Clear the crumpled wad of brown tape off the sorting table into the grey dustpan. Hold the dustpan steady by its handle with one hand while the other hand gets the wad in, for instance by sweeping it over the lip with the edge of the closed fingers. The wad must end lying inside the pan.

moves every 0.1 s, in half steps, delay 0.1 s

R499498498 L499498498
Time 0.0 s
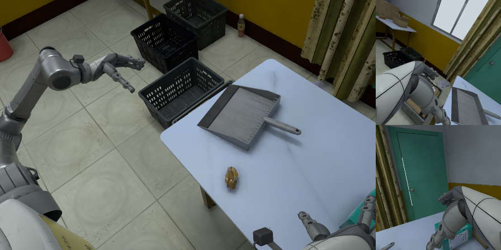C554 R550640291526562574593464496104t509490633i525612635m507613635r489613631e546658184 L436656413583554485488492401104t509510633i525388635m506387635r489387631e321673368

R502504509500496500500t501503501i500497501m500496500r500496500 L507502489503504500500t501496501i500504501m500504500r500504500
R504514528499492498500t501507501i500493501m500493500r500493500 L523508477506510501500t501495501i500505501m500505500r500505500
R508526549498484494500t502510500i500490500m500490500r500490500 L541514462506518501500t501495500i500505500m500505500r500505500
R512534570497478492500t502511500i500490500m500489500r500490500 L556522448508524501500t501496500i500504500m500505500r500505500
R513540581498474494500t502509499i500491499m500489500r500489500 L564526439513528500500t501497500i500503500m500504500r500504500
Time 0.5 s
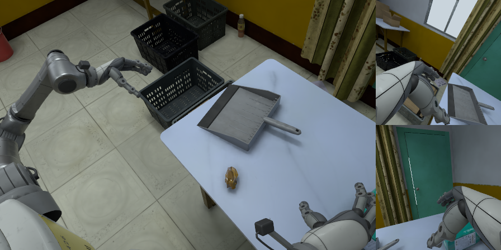C554 R551644299521563575592462506088t510499634i525603636m507604635r489604631e546661187 L442659407581555479478496403095t510504634i525394636m506393635r489392631e323674370

R513542587498472494500t501509500i500491500m500489500r500489500 L569528435513532500500t500493501i500504501m500503500
R513544587498472491500t502509500i500490500m500489500r500489500 L569528433511532501500t500499500i500501500e547522524
R513544587498472491500t502510500i500490500m500489500r500490500 L569530433513532500500t500496500i500501500m500501500
R513546587497472492500t501504500i500496500m500495500r500495500 L571530431513532500500t500491500i500504500m500503500
R511546585498472491500t501504500i500496500m500496500r500496500 L570532434513532500500t500501500i500498500m500501500
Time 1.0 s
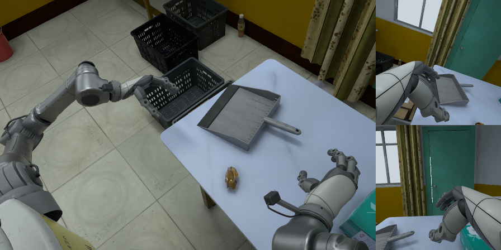C554 R554657324506565576585457530058t513513634i525588636m506587635r489588631e547668197 L461668389572560464451506413086t510499634i525397636m506396635r489395631e334679375

R511548585498472491500t500500501i500499500m500499500e503510546 L569534435513532500500t499505499i500499499m500499500
R511550585498472494500t500507500i500495500m500497500e505502552 L568536434511532501500t499507499
R511550585498472494500t500501500i500498500m500499500e509490554 L568538434511532501500
R510552584498470491500t500503500i500498500e513478558 L568540434513530500500
R506556582498470491500t500499500i500501500m500501500 L566544435513530500500
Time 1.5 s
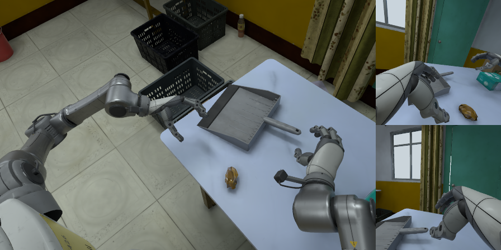C554 R557671348490568573571453553050t513517634i525584636m506584635r489585631e548668211 L480679371558566451427514433089t510502634i525397635m506396635r489395631e351684381

R506558579498472494500 L563548438513532500500e574532500
R506548562498478494500 L550542450510526500500
R504530538499486496500 L531528468506516501500
R500520523500490497500 L518520478504510499500
R495520522500492497500e512418547 L514518479504510499500
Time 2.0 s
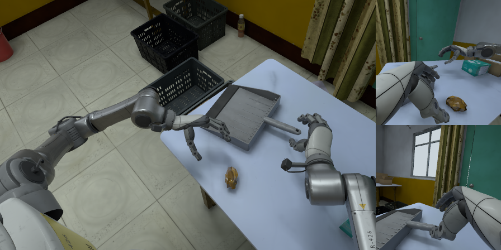C554 R557685365479571568555451568052t513517634i525585636m506585635r489585631e552655227 L493690358546571446414519452089t510502634i525397635m506396635r489395631e367690382

R499522521500494497500e510388564 L514520482504510499500
R504520518499494498500e499378572 L515520483503510500500
R506522513498492497500 L515522483504510502500
R497526512498490497500 L512526486506510501500
R497518505 L505516491
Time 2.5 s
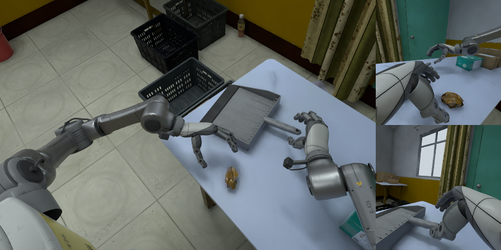C554 R557691371476571566548450572052t513517634i525585636m506585635r489585631e553629243 L497696354540573444410520462089t510502634i525397635m506396635r489395631e372692381

R497504500
R498498497499500498500 L499498496
hold
hold
hold
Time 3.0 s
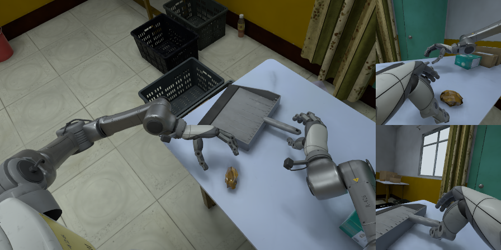C554 R557693371475572565547450573052t513517634i525585636m506585635r489585631e552628247 L498698353539573444409521463089t510502634i525397635m506396635r489395631e373693380

R495496497 L499496498
hold
hold
hold
R492512509 L504506489
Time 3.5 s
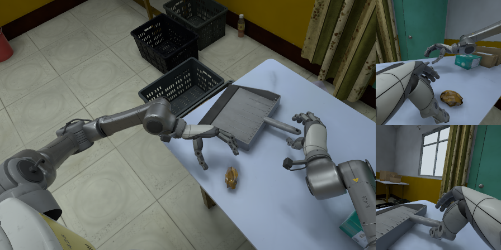C554 R557693371475572565547451573052t513517634i525585636m506585635r489585631e552628246 L498698353539573444409521463089t510502634i525397635m506396635r489395631e373693380

R486524521 L508514481
R482534529 L513524477
R485536532 L515528473e519526485
R485534530 L515528473e520526484
R489528524t500502500i500498500m500498500r500498500 L514524476e516520485
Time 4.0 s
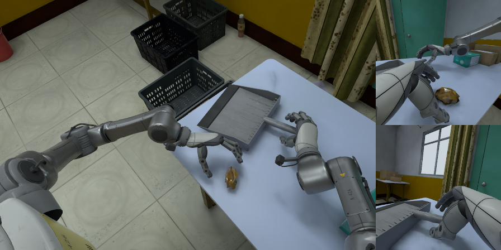C554 R553701379475572565547451573052t513517634i525585636m506585635r489585631e549634253 L501704348539573444409521463089t510502634i525397635m506396635r489395631e375696378

R491520517t501505500i500495500m500495500r500495500 L511520479e514514486
R491516512t501506500i500493500m500493500r500493500 L509518483t500497500i500503500m500502500r500502500e511514489
R495508507t501508500i500491500m500492500r500492500 L507514487t501494500i500507500m500505500r500505500
Rt502510500i500490500m500491500r500491500 L506510488t501491500i500510500m500509500r500509500
Rt502510500i500489500m500490500r500490500 L504506492t502490500i500511500m500510500r500510500
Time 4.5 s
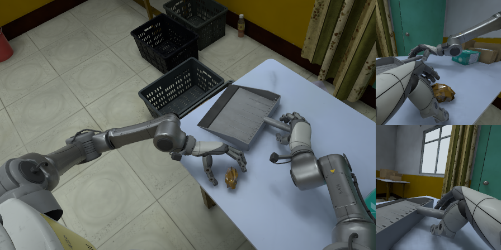C554 R552706383475572565547451573036t514524634i525576636m506576635r489577631e546639259 L504709343539573444409521463081t511498634i525402635m506399635r489399631e378701374

Rt502510500i500494500r500495500 L502506496t502488500i500511500m500511500r500511500
Rt500503500i500501500m500495500r500495500 L500506497t502488500i500506500m500511500r500511500
Rm500496500r500496500 L500504497t501495500i500505500m500505500r500505500
Rt500502499i500495499m500499500r500493500 L500502497t501497500i500503500m500505500r500505500
Rt500506498i499491498m500499499r500497500 L500502497i500502501m500501500
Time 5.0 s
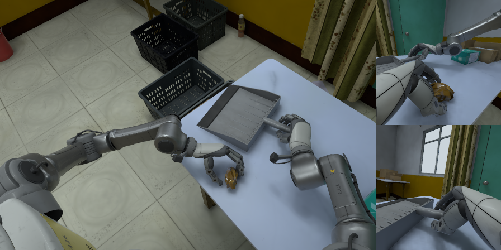C554 R552706383475572565547451573021t516532634i525572636m506566636r489567631e546639259 L504710343539573444409520463054t513485633i525414635m506414635r489413631e379701374

Rt500507498i499491498m500499499r500496500 L502502496t500494500i500503500m500502500
Rt500504499i500496499m500500499 L502504496t501489499i500506499m500503499
Rt500504499 Lt501489499i500507499m500504499
Rt500504499 L500502497t499503501i500498500m500501500
Rt500504499i499496499 Li500496501m500499501
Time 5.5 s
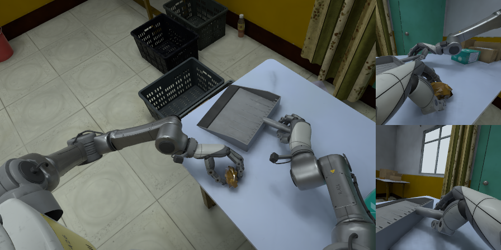C554 R552706383475572565547451573017t516533634i525568635m506566634r489562632e546640259 L505710342539573444409521463040t514475633i525421635m506418634r489416631e379702374

Rt500505499 Lt499508501i500495501
Rt500505499 Lt499503501i500501500m500501500r500501500
Rt500505499m500499500 Lt500498501i500506500m500505500r500505500
Rt500505499i500495499 Lt501494501i500510500m500509500r500508500
Rt500505499 Lt501491500i500511500m500511500r500511500
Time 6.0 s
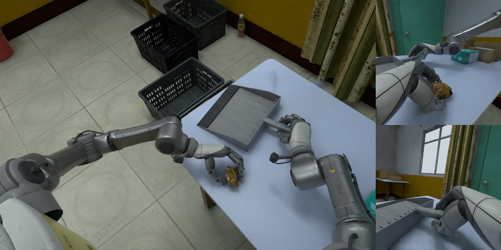C554 R552706383475572565547451573017t516534634i525568635m506566634r489562632e546640259 L505710342539573444409521463040t514476634i525420635m506420635r489418631e379702374

Rt500506499r500499500 Lt500500499i500502500m500505500
Rt500507498 Lt500495498i500500499m500499499r499506500
Rt500507498i499494498m500499500 Lt501490498i499502499m500499499
Rt500507498 Lt501486498i499504499m500501499r499503500
Rt500506498 Lt501489498i499506499m500503499
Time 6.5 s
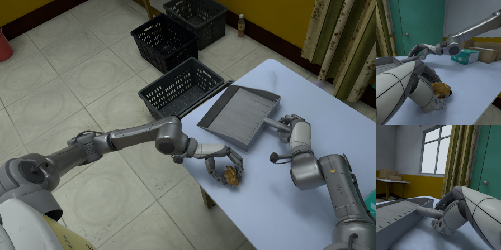C554 R552706383475572565547450573016t516534634i525567636m506565634r489561631e546640259 L505710342540573445410522463035t515474634i525423635m506422636r489422632e379702374

Rt500507498 Lt501489498i500508499m500505499r499505499
Rt500507498 Lt500490498
Rt500507499i499494499 Lt500490498r499506499
Rt500507499 Lt500489498
Rt500507498i499493498 Lt500489498
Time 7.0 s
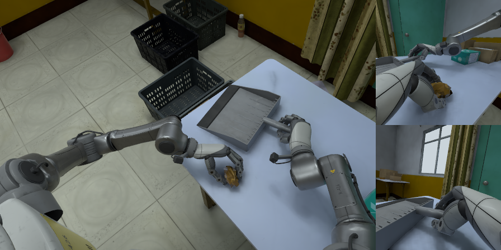C554 R552706383475572565547450573014t516535634i525567636m506564634r489561631e546640259 L505710342540573445410522463034t515474634i525424636m506422636r489423632e379702373

Rt500507498i500492498m500499500r500499500 Lt501489498
R498496497t500507498m500498500 Lt501489498
Rt499507498 Lt501488498
Rt499506499r500499500 Lt501488498
Rt499506499 Lt501488497i499506498
Rt499505499r500499500 Lt501489497
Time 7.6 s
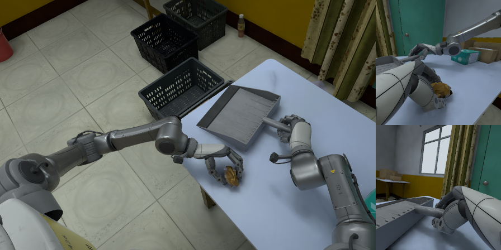C554 R552706383475572565547450573009t517538633i525564635m506562634r489560631e546640258 L505710342540573445410522464034t515474634i525424636m506423636r489423632e379702373

Rt499504499r500499500 Lt500489497
Rt499506498i499494498m500499500 L497492500t500489498
Rt499507498i499493498 L498472501t500489498
Rt499507498 L501444512498496501500t500490498i499505499r500501500
Rt499506498m500499500 L505422526500488500500t500491498i500504500m500503499e522478521
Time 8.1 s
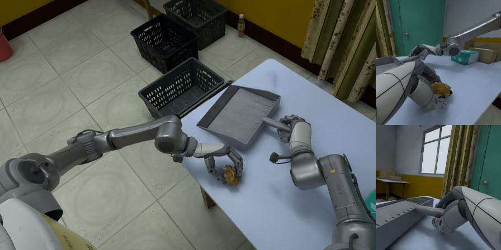C554 R552706383475572565547450573007t517539633i525563635m506562634r489559631e546640258 L505708343540573445409521463034t514474634i525424635m506423635r488426632e380701375

Rt499506498r500499500 L512416544499482498500t500491498
Rt498506498 L517424560499480498500t500490498i500505499
Rt498506499i499493498 L520436574499480498500t500488498i499506499
Rt498506499 L522450582499480498500t500491498i499504499
Rt498506499 L522464589499480498500t500491498e518480516
